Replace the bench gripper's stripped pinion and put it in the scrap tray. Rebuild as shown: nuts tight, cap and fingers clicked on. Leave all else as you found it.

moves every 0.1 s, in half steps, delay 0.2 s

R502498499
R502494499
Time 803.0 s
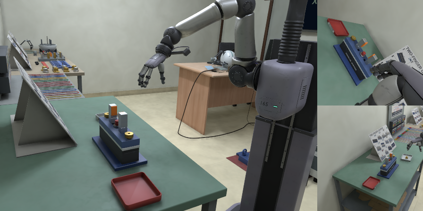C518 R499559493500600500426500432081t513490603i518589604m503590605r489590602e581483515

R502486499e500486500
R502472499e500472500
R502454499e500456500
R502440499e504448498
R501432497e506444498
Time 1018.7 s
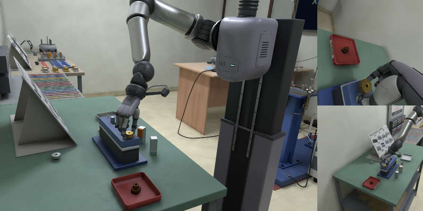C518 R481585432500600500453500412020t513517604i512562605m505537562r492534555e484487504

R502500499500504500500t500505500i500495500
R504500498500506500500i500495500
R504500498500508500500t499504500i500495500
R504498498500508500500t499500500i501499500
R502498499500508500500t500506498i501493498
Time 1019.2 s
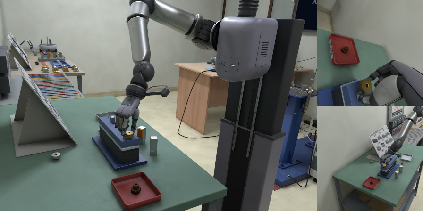C518 R481586432500600500451500413014t513521605i512558606m505537562r492534555e484487504

R502498499500510500500t502513496i502487496m500500497r500500497
R502498499500518500500t502517495i502483495
R502498499500552500500e500510480
R502498499500592500500m500500497r500500498
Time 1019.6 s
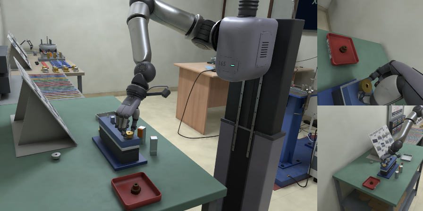C518 R481586432501600500446500416012t512523604i513556605m505537560r492534553e484488504

R502498499501624502500t503516495r500500498e507526436
R502498499501638502500m500500497r500500498
R502498499501644502500
R502498499500646500500m500500498r500500498
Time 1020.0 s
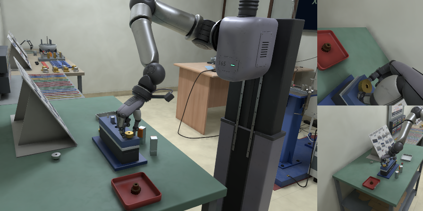C518 R481586432501600499406500466012t512522604i513555605m506537556r492534550e485491496

R502498499502646499500
R504498498502646499500i502487496m500500498r500501498
R504498498502646499500
R504498498502646499500
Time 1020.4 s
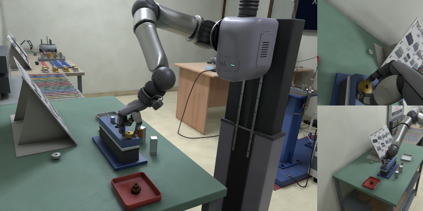C518 R481586432501600499410501543012t511522604i513555605m506537554r492535548e489497484

R502498499500646500500t504518495m500501499r500501499
R502498499500646500500
R502498499500648500500
R500498500500648500500
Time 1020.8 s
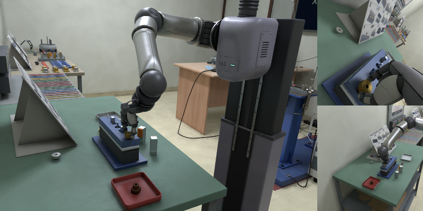C518 R481586432500600499466501594012t512522604i513555605m506538553r492536547e492505476

R500498500502648499500
R500498500502646499500
R500498500500646500500
R499498503500646500500
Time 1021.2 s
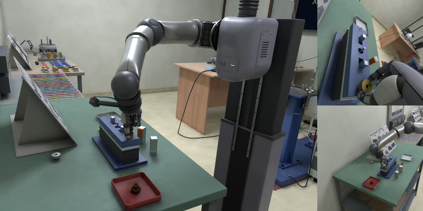C518 R482586432500600500535500594012t512523604i513556605m506538553r492536547e493514475

R499498503500646500500
R499498503499646498500
R499498503499646498500t505517495i502485495
R501498502499648498500
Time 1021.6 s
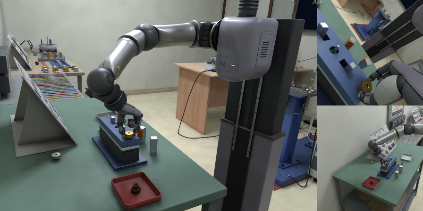C518 R481586432500600500591500542012t512523604i513556605m506538553r492536547e487516483

R501498502500648500500
R501498502500648500500
R501496502498648501500
R501496502497640499500
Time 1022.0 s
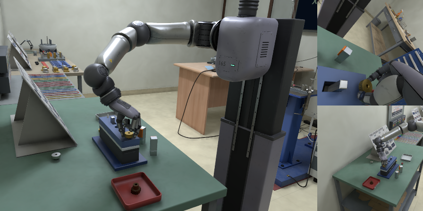C518 R481586432499600501594501465012t513523604i512556605m506538553r492536547e480513501

R503496503495604498500
hold
hold
hold
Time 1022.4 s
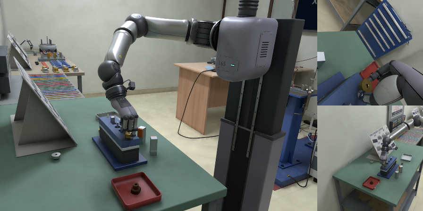C518 R481586432501600500555500416012t513523604i512557605m506538553r492536547e479507514

hold
hold
R503498501501498502500t502512497i502488497
R503498501501494502500t501504499i501496499
R503498501501488502500t500499500i500501500
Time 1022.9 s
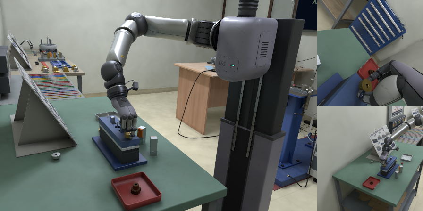C518 R481586432501600500553499415012t513523604i512557605m506538553r492536547e479506514

R503498501499476503500t500498500i500502500
R503498501501442502500t500497500i500503500
R502500499501404502500t500496500i500503500
R502500499500374500500
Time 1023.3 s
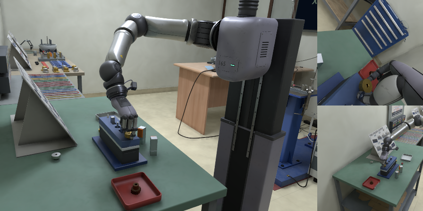C518 R481586433500600500567500426016t513521604i512561605m506538553r492536547e479508513

R503498497499360498500
R506498498499356498500t500498500m500499504r500499504
R506496498500354500500m500500505r500498505
R504496500500354500500m500500505r500498506
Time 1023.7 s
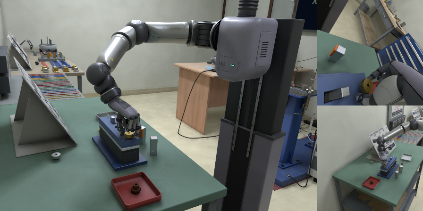C518 R481586432500600499600500491020t513518604i512562605m506537555r492535549e481514498

R504496500500352500500m500500505r500499504
R503498501503352501500r500500503
R502498499501352502500m500499503
R502496499502352504500
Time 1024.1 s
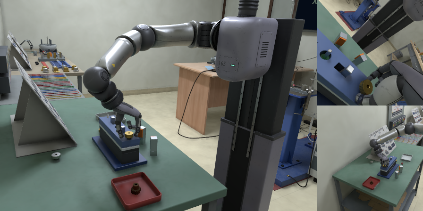C518 R481586432501600499576500564020t513517604i512562605m506537561r492534554e488517481

R502496499502352504500r500500501
R502496499501354502500
R502498499501354502500
R502498499501354502500
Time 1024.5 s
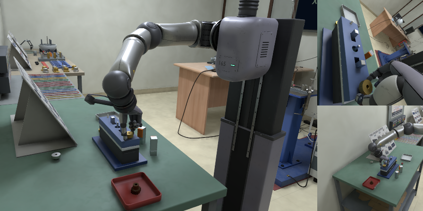C518 R481586432500600499517501599020t513517604i512562605m506536562r492534555e492513475

R503498501501352502500
R503498501501352502500
R503498501503354501500
R503498501502354499500
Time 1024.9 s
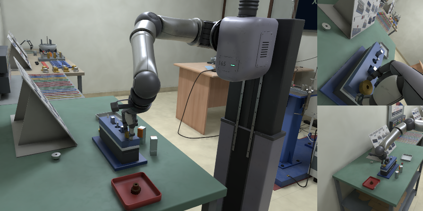C518 R481586432500600499434500575020t513517604i512562605m506536562r492534556e491504478

R503498501500354500500
R504498500500354500500
R505498502500354500500
R507498501500354500500
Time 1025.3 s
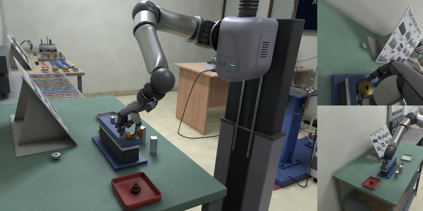C518 R481586432500600500400500505020t513517604i512562605m506536562r492534556e488496486

R504498500500354500500
R504498500500354500500
R504498500498360501500
R503496503498396501500
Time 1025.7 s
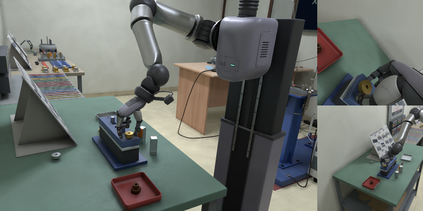C518 R481586432501600500426501433020t513517604i512562605m506536562r492534556e485490499

hold
hold
hold
hold
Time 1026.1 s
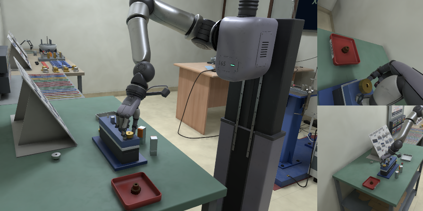C518 R481585433500600500454500411020t513517604i512562605m506536562r492534556e484487505

hold
R502500499500502500500t500503500i501495500
R502500499500504500500t500504500i501494500
R502500499500506500500i500494500
R502500499500508500500t500503500i500499500
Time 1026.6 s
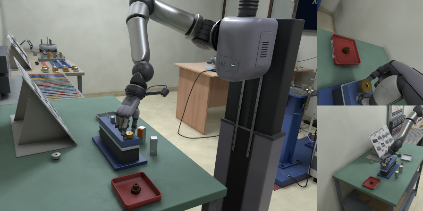C518 R481586432500600500454500411015t513520604i513559606m506536562r492534556e484487505

R504500498500508500500t500503500
R504500498501508502500t499503500
R504498498501510502500t500501500i500495499e498506501
R502498499500518500500t501506499i501489498m500500499r500500498
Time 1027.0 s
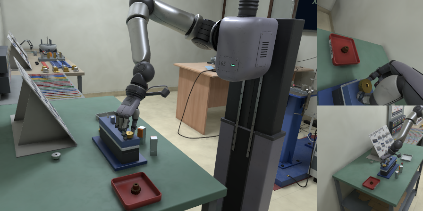C518 R481586432500600500450500414013t512522604i513559606m506536562r492534556e484488505

R501500497500552500500i501490498m500500497
R502500499500592500500t501507498i501490498r500500497
R502500499500624500500t501508498m500500497
R503498501500640500500t502510498m500500497r500500498
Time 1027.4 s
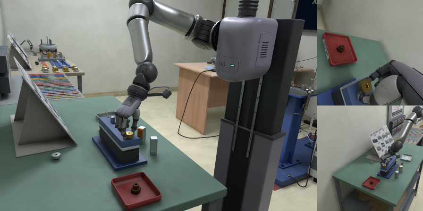C518 R481586432501600500432500426013t512521604i513556605m506536559r492534553e484489502

R503498501500644500500t502512497i501490497r500500498e520532413
R503498501503646501500t503514497i502489497m500500497r500500498
R503498501503646501500t503516496i502487496r500500498
R504498500502646499500t503518495i502486496m500500497r500500498
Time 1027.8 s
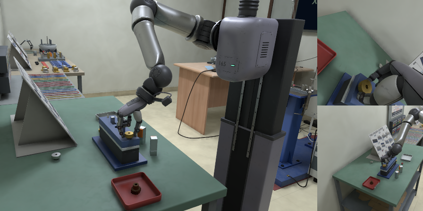C518 R481586432501600499400501503012t512521604i513555605m506537556r492534551e487494490

R504498498500646500500t503519494i502485495r500500498
R504498498500646500500m500501498r500501498
R502498499502646499500
R502498499502646499500t504517495r500501499
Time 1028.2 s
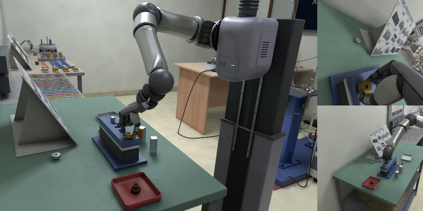C518 R481586432500600499425501566012t512522604i513555605m506537553r492534548e490501479

R502498499502646499500
R502498499500646500500
R500498500500646500500t504517495r500501499
R500498500500646500500
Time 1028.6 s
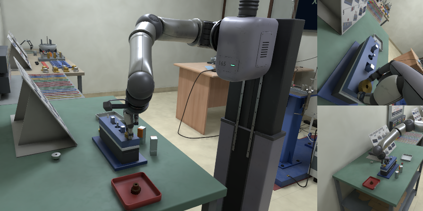C518 R481586432500600500495500600012t512522604i513555605m506537553r492535548e493510475

R500498500500646500500
R500498500500646500500
R498498501500646500500
R498498501500648500500
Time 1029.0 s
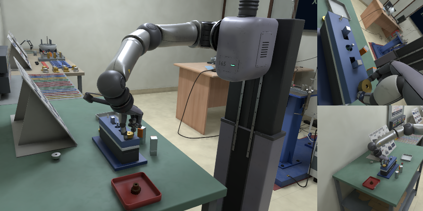C518 R482586432500600500567500574012t513522604i513555605m506537553r492536547e491516477

R499498503500648500500
R499498503500648500500
R499498503499648498500
R499498503497648499500
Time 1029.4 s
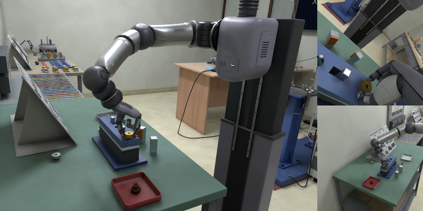C518 R481586432499600500600501494012t512522604i512556605m506537553r492536547e483515492

R501498502497648499500
R501498502497640499500
R503496501497602499500
R503496501497560499500
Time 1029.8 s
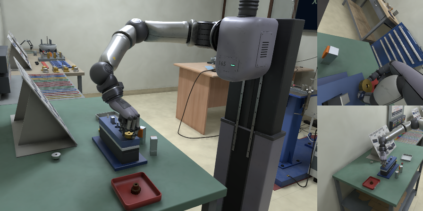C518 R481586432500600501567501426012t513523604i512556605m506537553r492536547e479510510

hold
hold
Rt502513496i502485496
Rt503515496i503484495
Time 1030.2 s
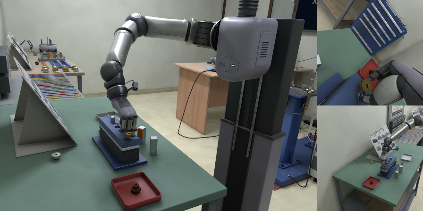C518 R481586432501600500553500415012t513523604i512556605m506537553r492536547e479507514

Rt502510497i502489497
R503498501498498501500t501503499i501496499
R503498501500494500500t500499500i499500500
R503498501500490500500t500498500i500502500
R503498501501478502500t500497500i500503500
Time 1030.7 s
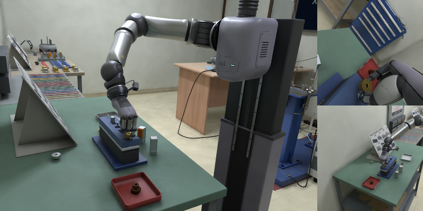C518 R481586432501600500553499415013t513522604i513557606m506537553r492536547e479507515

R502500499501444502500t500496500i500503500
R502500499501404502500
R502500499500374500500
R504498498500360500500m500499504r500499504
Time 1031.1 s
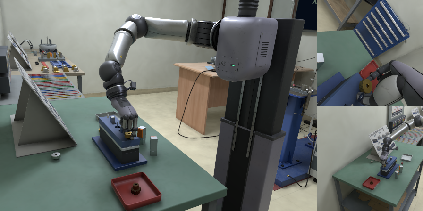C518 R481586433500600500567500426018t513519604i512561606m506537553r492536547e479510511

R506498498499354498500m500500505r500498505
R506496498499354498500m500500505r500498505
R504498500502352499500m499500505r500499504
R504498500500352500500i501500499
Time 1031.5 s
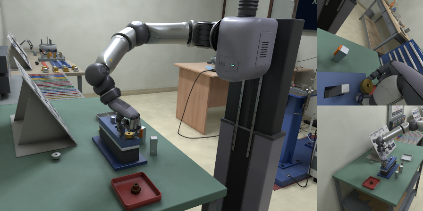C518 R481586432500600499600500501020t513518604i512562606m506537557r492534551e483516493

R504498500501352502500m500500502
R502496499501354502500
R502496499502354504500m500500501r500500501
R502496499502352504500
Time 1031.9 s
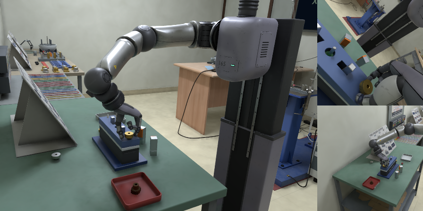C518 R481586432501600499570501572019t513517604i513562605m505537561r492534554e490517478

R502498499501352502500m500500501r500500501
R501498502503352501500m500500501r500500501
R501498502503354501500
R503498501501354502500
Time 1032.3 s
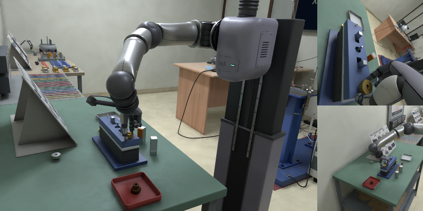C518 R481586432500600499507501600019t513517604i513562605m505537561r492534555e492511475

R503498501500354500500
R504498500500354500500
R503498501500354500500
R504498500500354500500
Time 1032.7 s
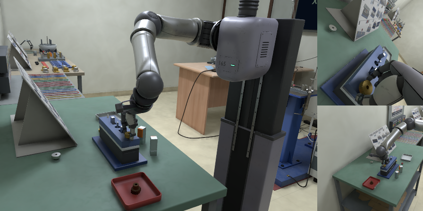C518 R481586432500600499427500568019t513517604i513562605m505537562r492534555e490502479

R504498500500354500500
R504498500500354500500
R504498500500352500500
R504498500500352500500
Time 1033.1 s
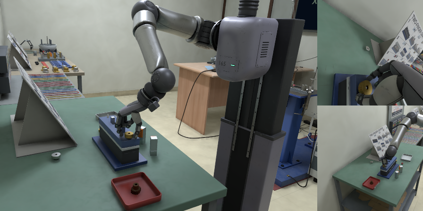C518 R481586432501600500400501496019t513517604i513562605m505537562r492534555e487494489

R504498500499352503500e482478590
R504496500498362501500
R503496503498398501500
hold
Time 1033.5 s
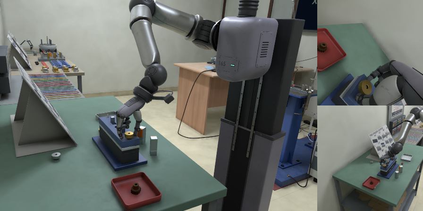C518 R481586432500600500427500432019t513517604i513562605m505537562r492534555e484490502

hold
R501498497500492500500
R501498497
hold
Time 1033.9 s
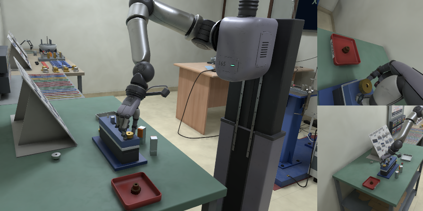C518 R481586433500600500454500411019t513517604i513562605m505537562r492534555e484488506

hold
R502500499500504500500t500503500i500498500
R502500499500506500500t500504500i500497500
R502500499500508500500
Rt500503500i500497500
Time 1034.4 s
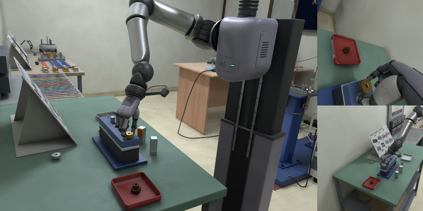C518 R481586432500600500454500411017t513520604i513560605m505537562r492534555e484488505

R502500499500506500500t500503500i500497500
R502500499500508500500t500498500
R502500499500510500500t499500500i500501500
R502498499500518500500t500507499i500495499m500500499r500500499
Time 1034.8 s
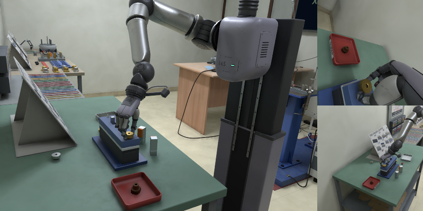C518 R481586432500600500451500413014t513521604i513558605m505537562r492534555e484489505

R504498498500552500500t501512497i501490497m500500497r500500497e497514484
R502498499500592500500t501509498i501492498
R504498498500624500500t502509498i501492499m500500497
R502498499501638502500t502511497i501491498m500500497r500500498
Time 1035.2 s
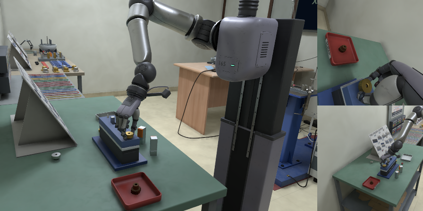C518 R481586432501600500438500422012t512522604i513557604m505537560r492534553e483490503

R502498499501644502500t502513497i501490498r500500498
R502498499503646501500t503515496i501488497m500500497r500500498e522540414
R502498499503646501500t503517495i501487496r500500498
R502498499502646499500t504518495m500500498r500500498
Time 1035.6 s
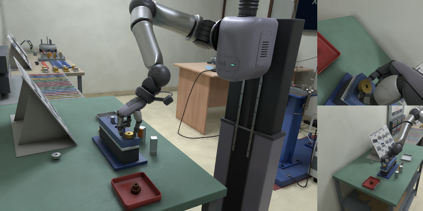C518 R481586432501600499401501483012t511522604i514556605m505537557r492534551e486494490

R502498499502646499500m500500498r500501498
R502498499500646500500r500501498
R502498499500646500500
R502498499500646500500m500501499r500501499
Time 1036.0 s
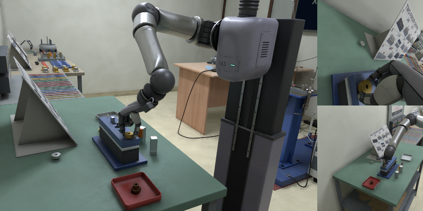C518 R481586432501600499424501565012t511522604i513555605m505537554r492535548e490502480

R502498499502646499500
R502498499502646499500
R500498500502648499500
R500498500500648500500
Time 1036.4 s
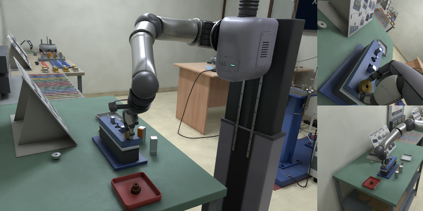C518 R481586432500600499492501600012t511522604i513556605m505538553r492536547e492511475

R501498502500646500500
R501498502500646500500
R501498502500646500500
R499498503500646500500
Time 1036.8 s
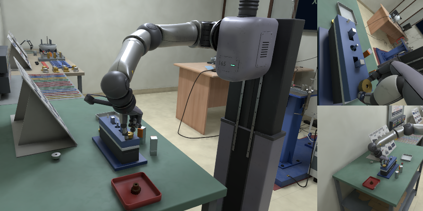C518 R482586432500600499566501575012t511523604i513556605m505538553r492536547e491517478

R501498502499646498500
R501498502499646498500
R501498502499648498500
R501498502499648498500
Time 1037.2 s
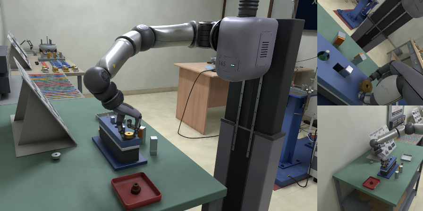C518 R481586432499600500599501517012t511523604i513556605m505538553r492536547e483516492

R501498502499648498500
R503498501497640499500
R503496501497602497500t505515496i502485496
R503496501495560498500
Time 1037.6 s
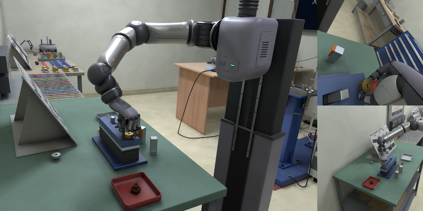C518 R481586432499600501581501442011t511524604i513557605m505538553r492536547e479512510

hold
Rt507515495
hold
hold
